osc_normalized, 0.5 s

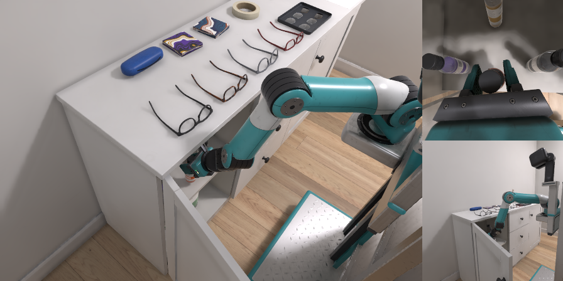R 676 229 537, 71 8 -70, 12 -99 0, 41. Camera 262 741 1423, 36 -55 -75, -78 -62 8

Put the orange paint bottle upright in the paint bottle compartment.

[0.035, 0.002, -0.067, 0.000, -0.002, -0.019, 0.36]
